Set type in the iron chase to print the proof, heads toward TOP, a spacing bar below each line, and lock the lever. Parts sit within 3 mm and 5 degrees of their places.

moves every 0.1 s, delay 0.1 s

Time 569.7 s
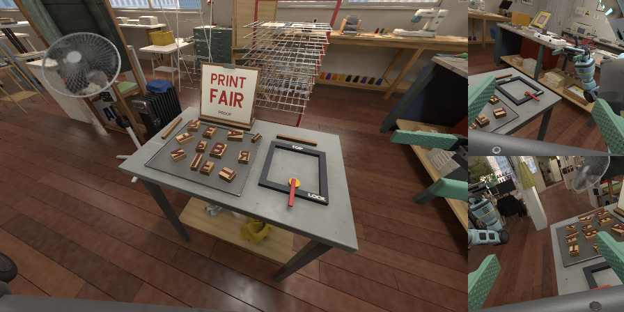C545 R563542285406507535535511593110e619605226 L432519269595507531531501405110e378593254

hold
R500498500e502496498 L500498500
R500491499e506488494 L500492499e494492490
R500484499501500500500e508479492 L500484498501500500500e491484484
R500477499e508472492 L500477498e491477485
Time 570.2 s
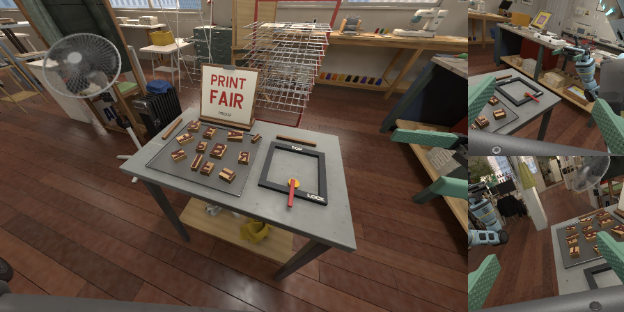C545 R563542285406507535535511593110e620605226 L432518269595507531531501405110e377594253

R500472499e509468494 L500472498e491472488
R500473500e507469495 L500473499500500500500e494473490
R500477500501500500500e503473495 L500477499e498477491
R500478499e501475494 L500479499501500500500e501480492
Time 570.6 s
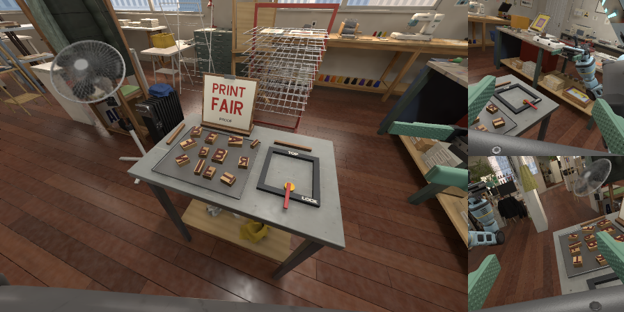C545 R563540289406506534535510593110e624602227 L432517272595506531531503405110e373592252

R500478499e501474494 L500478499e500479492
R500478499e501474494 L500478499e501478491
R500479500e501473493 L499478500e501478490
R500479500e501473492 L499479500e501479489
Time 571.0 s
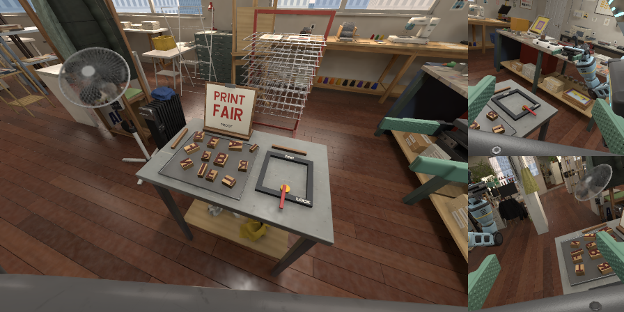C545 R563542294406506534535510593110e625602231 L432519278595506531531503405110e374594254

R500482500e500474491 L500481501e502480487
R500487501499500500500e499476488 L500486502499500500500e504483485
R501494503498500500500e499480488 L500492503e504488484
R501501503e501489491 L500500504498500500500e501495488
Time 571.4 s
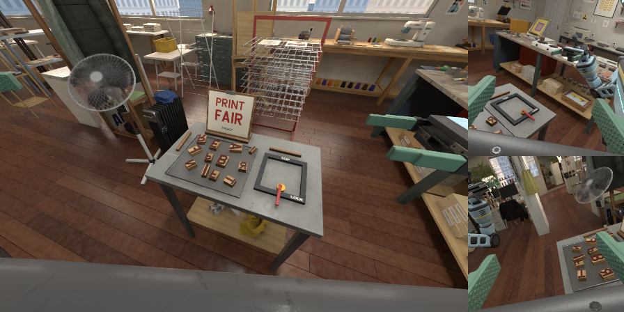C545 R564546304406506534535510593110e625602236 L433522287595506530530503405110e375596258

R500503502 Le498500494
L500501501
L500497499
hold
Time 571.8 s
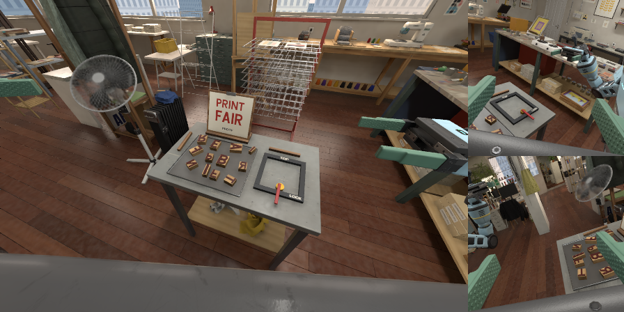C545 R564548306406507534535512593110e625601235 L433525290595507530530501405110e375597256

hold
B501502499
B502505498
B503508496
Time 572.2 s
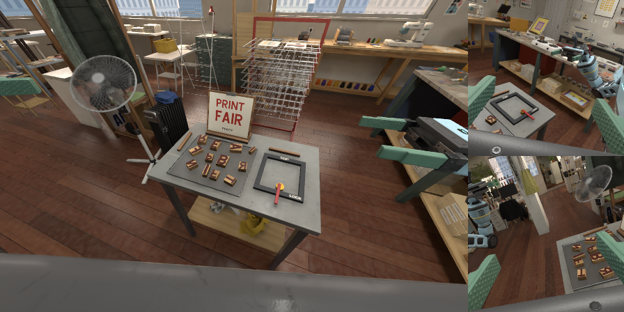C545 R564548306406506534535511593110e625601235 L433524290595507530530501405110e375597256

B505512494
B506515492
B508518491
B509521490
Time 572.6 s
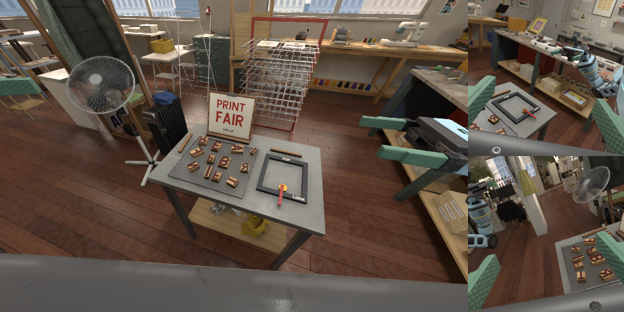C545 R564548306406507534535511593110e626601235 L433524290595507530530501405110e376597255

B510524488
B511526487
B512528486
B513531484
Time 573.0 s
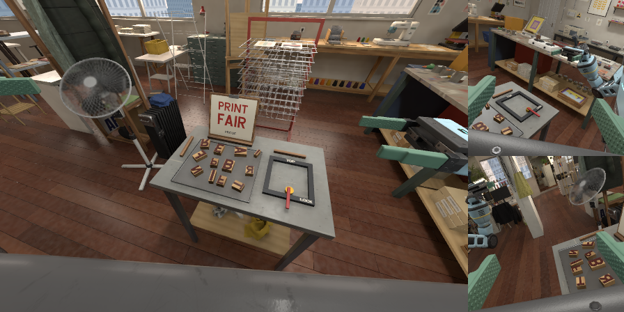C545 R564548306406507534535511593110e627601235 L433524290595507530530501405110e376597255

B514533483
B515535483
B516536482
B516537481
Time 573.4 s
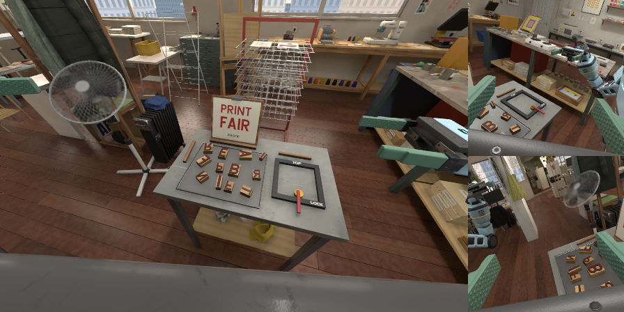C545 R564548306406507534535511593110e627601235 L433524290595507530530501405110e377597255

B516538481
R500500500 B516539481
B517539480
B517540480
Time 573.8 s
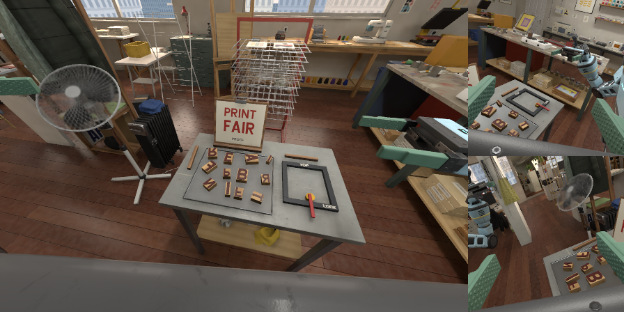C545 R564548306406507534535511593110e627601235 L433524290595507530530501405110e377597255

B517539480
B517539480
B517538481
B516537481
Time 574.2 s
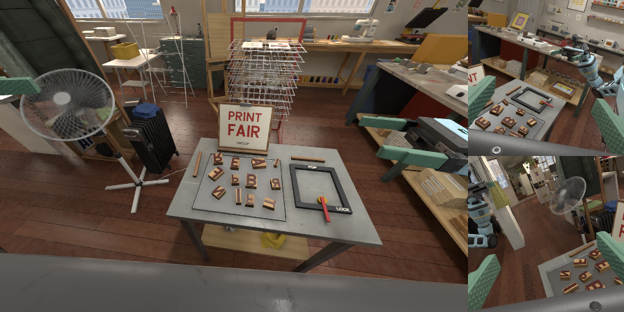C545 R564548306406507534535511593110e627601235 L433524290595507530530501405110e377597255

B515536482
B514535483
B514533484
B513530484
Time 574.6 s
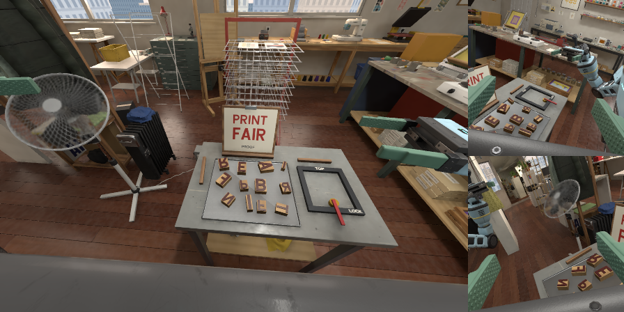C545 R564548306406507534535511593110e627601235 L433524290595507530530501405110e377597255

B512528485
B511526487
B510524488
B509521490
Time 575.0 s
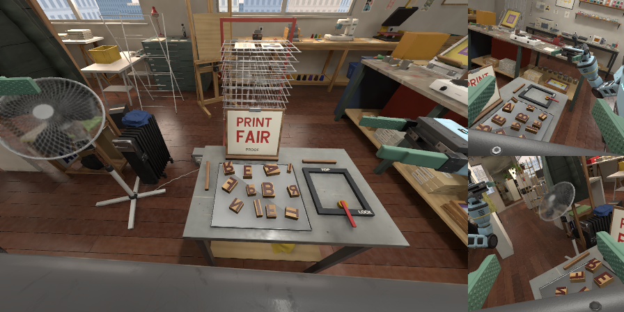C545 R564548306406507534535511593110e627601235 L433524290595507530530501405110e376597255

B508518491
B506514493
B504511494
B503508496
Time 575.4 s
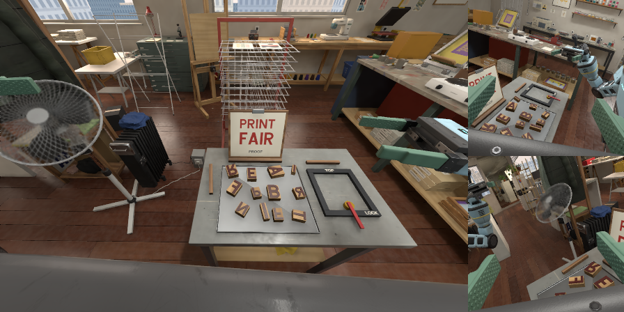C545 R564548306406507534535511593110e626601235 L433524290595507530530501405110e376596256

B502505498
hold
hold
hold
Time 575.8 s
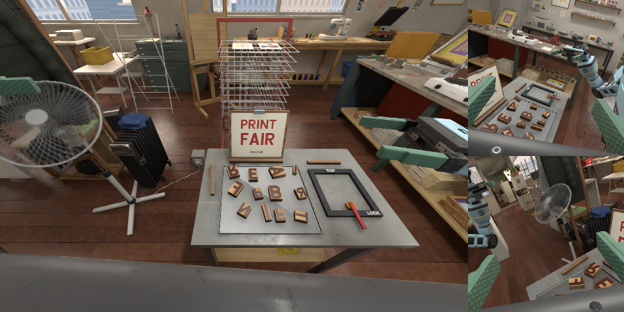C545 R564548306406507534535511593110e626601235 L433524290595507530530501405110e375597256

hold
hold
hold
hold
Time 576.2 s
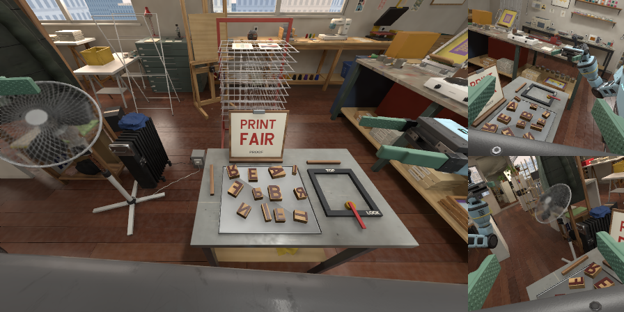C545 R564548306406507534535511593110e626601235 L433524290595507530530501405110e375597256

R499500501
R496501502500499500500
R493502504500498500500
R491503505500497500500
R489503506500496499500
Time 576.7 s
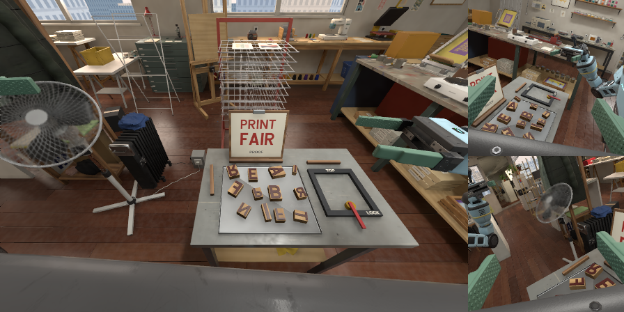C545 R562548307406507533533511594110e625601236 L433524290595507530530501405110e375597256

R486504507500496499500e499497511
R483505508500495499500e499496512
R481506509500495499500e497496514
R478507509500494498500e496496516
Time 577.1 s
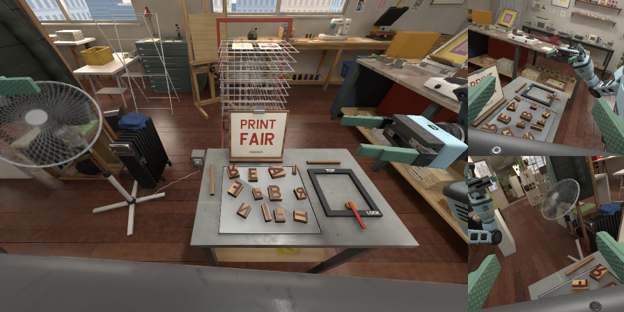C545 R555550310404508526526511596110e624599243 L433524290595507530530501405110e375596256

R476509509500494498500e496495517
R474510509500493497500e496494518
R472511508501493496500e496492520
R471513508501493495500e496491520
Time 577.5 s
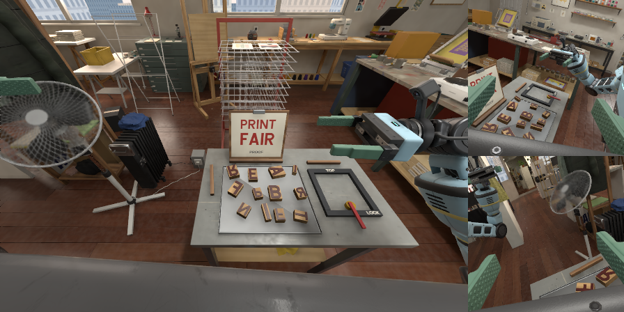C545 R546554314402511517518510598110e622597249 L433524290595507530530501405110e375597256

R470516508500493495500e495490521
R469517507501493494500e495488521
R470519506501493493500e495486521
R471521505501493492500e495485521
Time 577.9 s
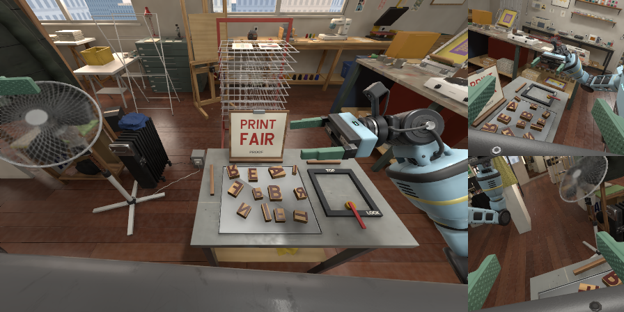C545 R533560317402518507508508599110e620593258 L433524290595507530530501405110e375596256

R472523504501493491500e495484520
R474525503501493491500e495483519
R477526503502494490500e495482518
R481529503502495489500e496482517
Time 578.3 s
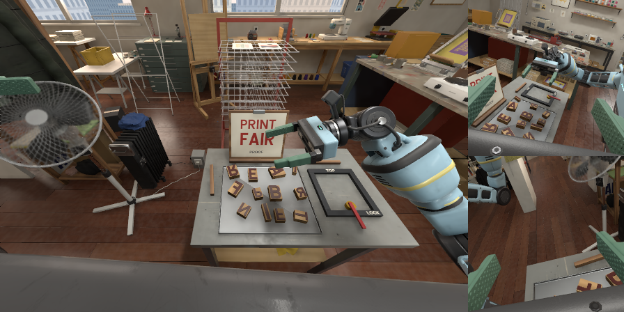C545 R521570319405531496498506600110e618586267 L433524290595507530530501405110e375596256

R484530503502495489500e496481516
R488530504502495489500e496480515
R491529504502495489500e495480514
R495530504502496489500e496481512
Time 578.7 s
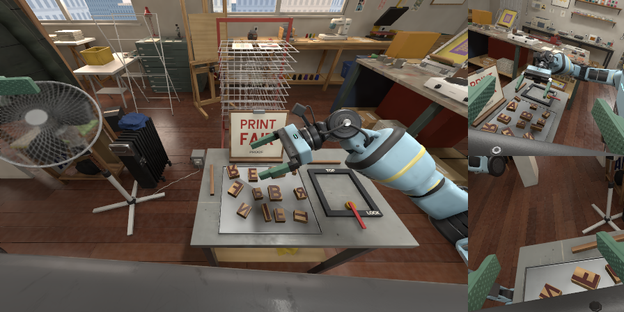C545 R514582320412546490491504600110e616578274 L433524290595507530530501405110e375596256

R499529504503497489500e497481511
R502527505503497489500e497481509
R505526505503497489500e497482509
R507523505503498490500e497483507
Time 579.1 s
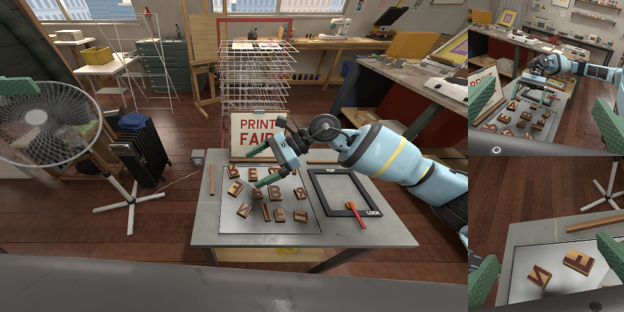C545 R513595322421560487486502599110e614571279 L433524290595507530530501405110e375596256

R508523505502498490500e498486506
R509517506503498491500e497485505
R509517505502499492500e498488504
R509512505502499494500e499489503
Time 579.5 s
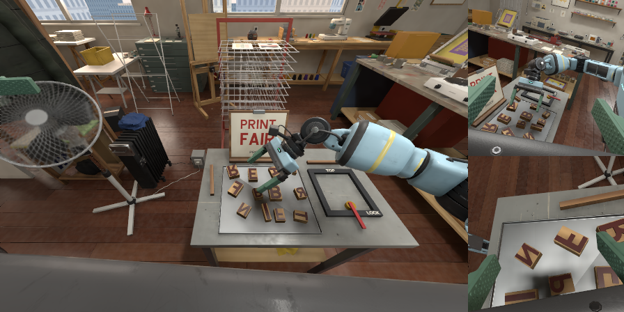C545 R516605325430571487483501599110e613564282 L433524290595507530530501405110e375597256

R508511503501499495500e499492503
R506507503501500496500e499493502
R505505502501500497500e499495501
R503503501e500498501
